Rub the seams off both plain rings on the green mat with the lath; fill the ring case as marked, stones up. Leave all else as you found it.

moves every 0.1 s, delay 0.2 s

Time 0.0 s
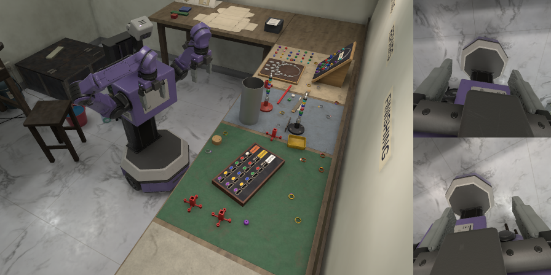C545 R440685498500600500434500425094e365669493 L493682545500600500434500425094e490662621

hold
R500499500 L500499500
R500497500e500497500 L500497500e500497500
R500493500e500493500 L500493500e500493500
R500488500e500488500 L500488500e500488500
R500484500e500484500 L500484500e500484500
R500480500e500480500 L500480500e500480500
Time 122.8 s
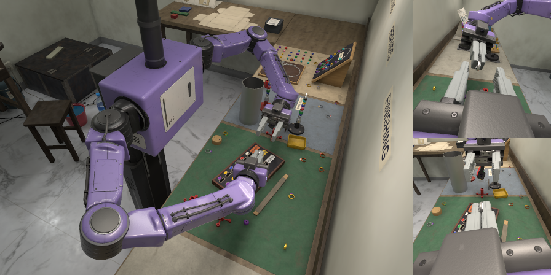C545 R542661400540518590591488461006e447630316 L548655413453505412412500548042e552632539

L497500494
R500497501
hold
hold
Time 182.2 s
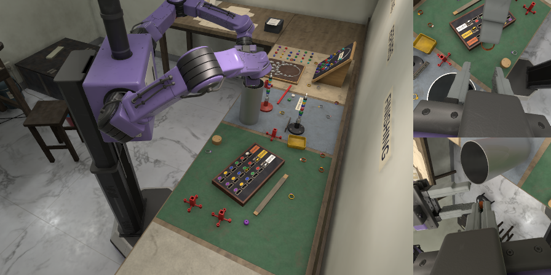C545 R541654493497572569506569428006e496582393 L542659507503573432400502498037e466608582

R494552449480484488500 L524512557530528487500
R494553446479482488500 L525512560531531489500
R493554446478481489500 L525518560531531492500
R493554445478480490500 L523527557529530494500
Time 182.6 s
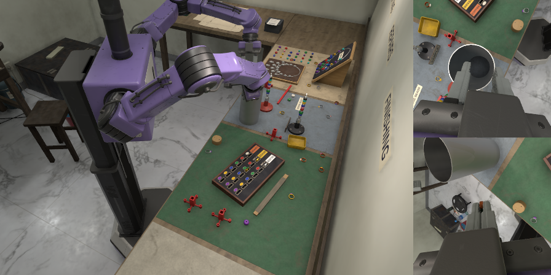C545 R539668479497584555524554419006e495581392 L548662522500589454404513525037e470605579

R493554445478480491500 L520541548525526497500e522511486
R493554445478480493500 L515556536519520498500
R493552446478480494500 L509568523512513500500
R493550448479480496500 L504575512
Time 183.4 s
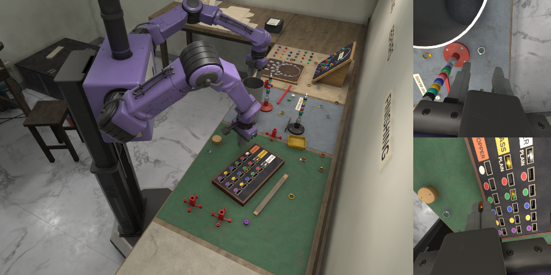C545 R535703444499600509567508426006e497583401 L558693547495600496427499568037e484613570

R499520495 L499551499
R500515499 L499534499
R500510499500500500500 L500518499
hold
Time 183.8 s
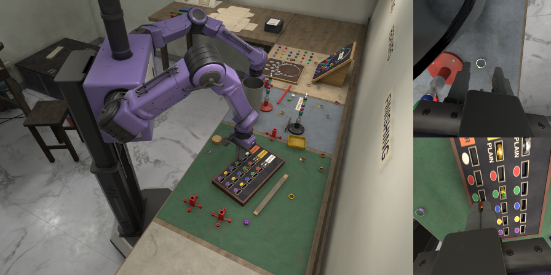C545 R534711438500600500573500431006e499587406 L558715547495600496427499568037e488623567

hold
hold
hold
R499501501 L499501500500500500492
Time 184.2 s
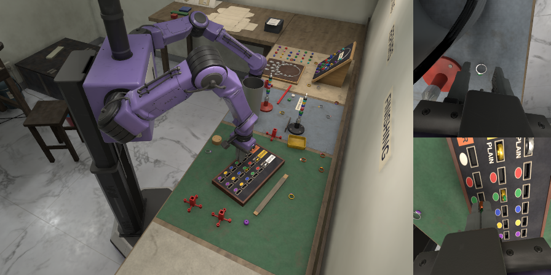C545 R534714437500600500573500431006e500589407 L558720547496600496427500568037e489626566

R499502501 L499501500499501501500
R499506501 L499504500498501502500
R500510501 L499507500497502502500
R500515500 L499513500
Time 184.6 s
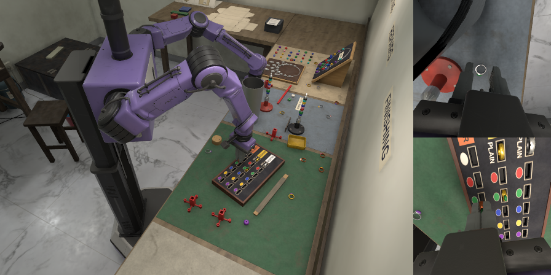C545 R534714438500600500573500431006e500589407 L558720547495600495427500569029e489626567

R501517500 L499517500498501501500
R500516500 L500518500
R500512500 L500516500
R499509500 L500511499
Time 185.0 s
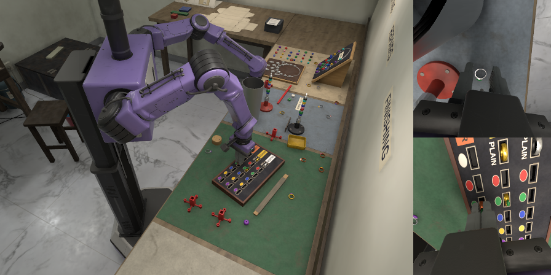C545 R534719438500600500573500431006e502592408 L558725547493600493428500570029e489628565

hold
hold
hold
hold
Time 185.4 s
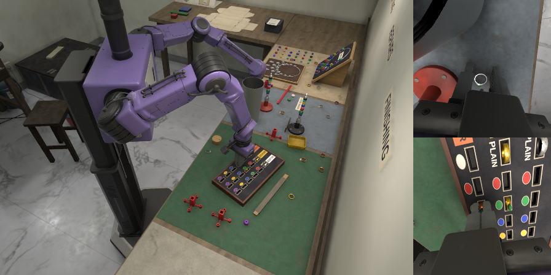C545 R534722438500600500573500431006e503594410 L558728547493599492428500570029e490631564

L500500500500500500470
hold
hold
hold
hold
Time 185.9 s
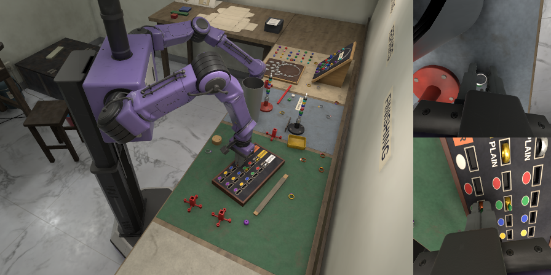C545 R534722438500600500573500431006e503594410 L558728547493600493428500570019e490631564

hold
R500501500500500500515 L500497500
R500500500 L500492500
R500495500 L500477500
R500488500 L500460500e492481512
R500477500500499500500 L500441500
R499470499501497501500 L499428500
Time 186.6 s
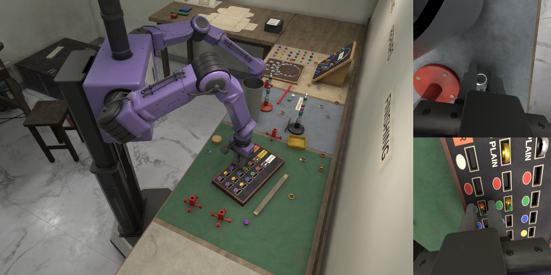C545 R534722438500600500573500431021e502594410 L558726547493600493428500570019e490629565

R499468498502490502500e494483473 L499420500
R499471497504481503500 L499417499
R499476494507469504500 L499417495500502500500
R499477493511459504500 L497420489499504499500e487470505
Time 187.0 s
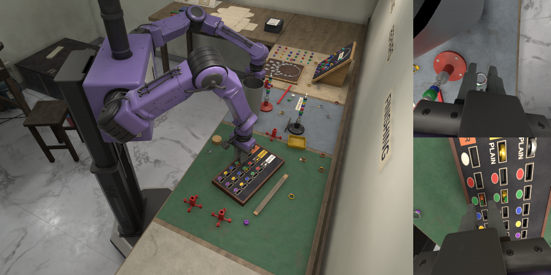C545 R534713438500600501575501434021e500588406 L558704547494600493428501570019e485619570

R498478491513452504500 L493430474497510497500
R498478491515449503500 L489445458494517494500
R497477491517448501500 L484466440493524491500
R498477490518448499500 L481485428492529488500
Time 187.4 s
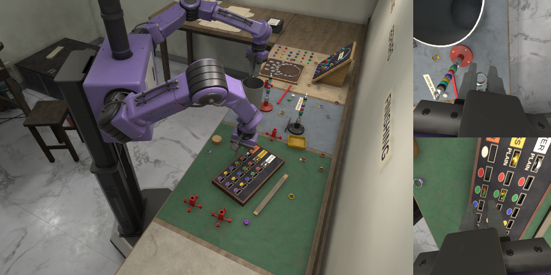C545 R533705436493599510595510471021e500589387 L557678544495600492431503573019e480608572

R498477490519448497500 L479499421492532486500e497504504
R498477490521448496500 L478506418491534485500e502509502
R498477491522449494500 L477509417492534483500e506509498
R498476491523450493500 L477510416493534482500e511508493
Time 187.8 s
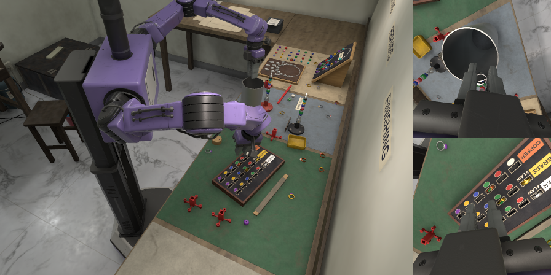C545 R533697433483596522594509532021e498596368 L551670522504599484457516589019e478605573

R498476491524451491500 L477511415494533481500e516508488
R498476490526452490500 L477511415495533480500e521508482
R498476490527453488500 L477510415496532479500e524506477
R499476490528454487500 L477510415497532478500e527505471
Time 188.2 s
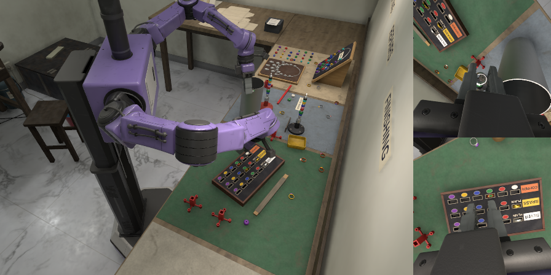C545 R532689430474590534561488578021e494606355 L544673495515595473498527596019e481608572

R498476491529455485500 L477510415498531478500e530506464
R498476491530457484500 L477510416499531477500e531507459
R498477491530460483500 L477510416499530476500e531509452
R499479492528464484500 L477509418500528476500e529508448
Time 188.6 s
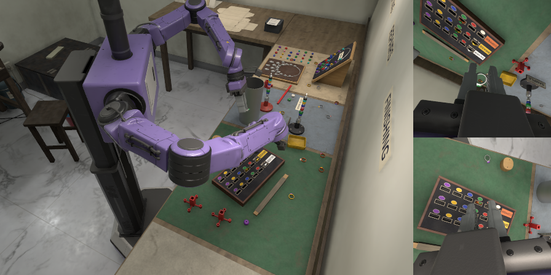C545 R531681427465582545510456589021e490613348 L536676467525590464539525589019e489609562

R498485495523472487500 L479508427500525478500e524508449
R496492499517480491500 L482507439501520481500e519509453
R494502505510489495500 L488505458501514486500
R492508509 L493503475500508492500
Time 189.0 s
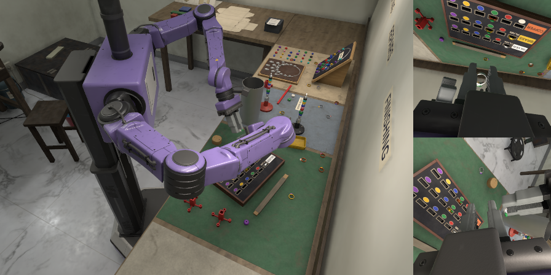C545 R531674424459574554466433566021e488618344 L529680441535582454570510571019e499612546

R491511511501498499500 L497501488500504496500
R493510509
R495507506
hold
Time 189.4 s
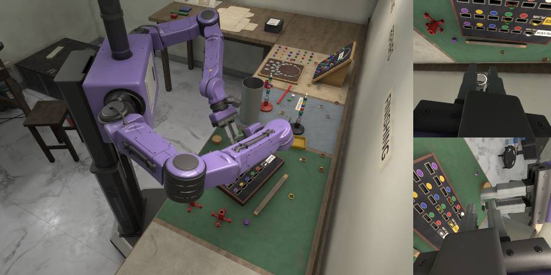C545 R529676426457571556457429556021e488620344 L526681430539578450579500562019e502613537

hold
R500500500500500500480
hold
hold
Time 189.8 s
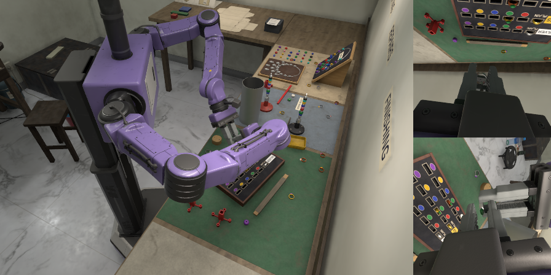C545 R527678427457571556456430556021e488621344 L526681429539578450579500561019e502613537

hold
R500500500
hold
hold
L500500500500500500518
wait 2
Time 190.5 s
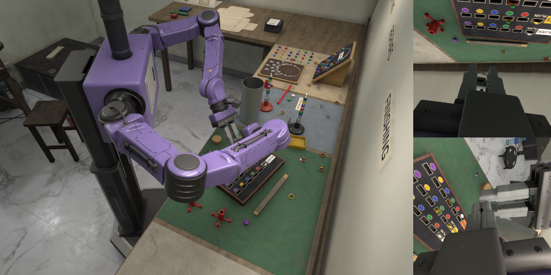C545 R527678427457571556456430556006e488621344 L526681429539578450579500561019e502613537

hold
R501498498 L498500503
R504494495 L494500508
R507492493499500499500 L490502512500499501500
R509495493498500497500 L487505516501497504500
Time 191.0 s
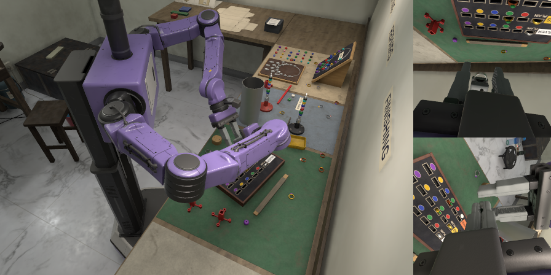C545 R527678427457571556456429556006e488621344 L526681429539578450579500561037e502613537

R511505495494499494500 L484513520502492509500
R515519497490498489500 L479524524505485516500e499501505
R520532498485496484500 L473534530507478523500e500502500
R524541499481495481500 L468542535510472527500e502504496
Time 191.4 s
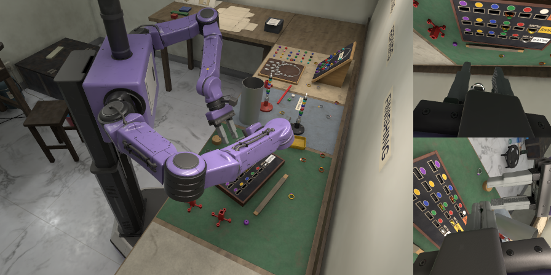C545 R530676425458573554454432558006e488619345 L522682434537580452577503564037e501613540

R527546499478495479500 L465546539513468528500e503503492
R528547499476495478500 L462547541515466528500
R528546499476494478500 L463545540516466525500
R527543499477494479500 L465542537517467522500
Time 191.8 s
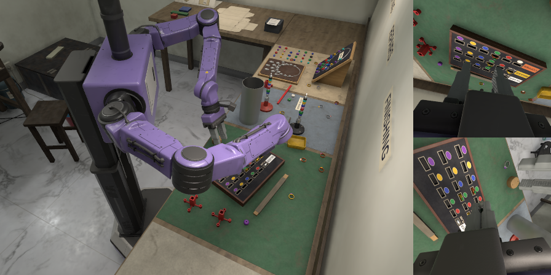C545 R537688424471589536441454566006e493619350 L512695445524592469553514584037e501614540

R523538499480494482500e517503527 L472536531515472517500e505506484
R518531499484496486500 L480530522512480512500e504509487
R512525499490497490500 L487526514508488507500e504512490
R507522499494499494500 L493525507e503515492
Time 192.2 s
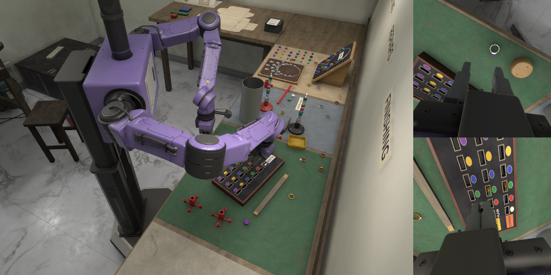C545 R546703424491599510429487569006e500618359 L501709457506600493515506599037e503615535

R502520499 L497522503
R500516500 L499517500
R500509500 L500509500
R500505500 L500505500
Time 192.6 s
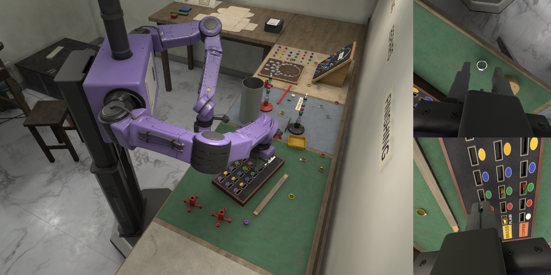C545 R549711423500600500427500569006e502621363 L498718461500600500504500600037e504619532

R500502500
hold
hold
R500501500 L500499500500499500492
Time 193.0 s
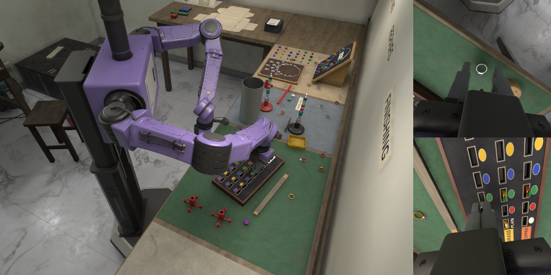C545 R549714423500600500427500569006e503622364 L498721461500600500504500600037e504621532

R500502500 L500500500
R500506500 L499502500500498501500
R500510500 L499506501
R500514500 L499512501
R500517500 L500517500
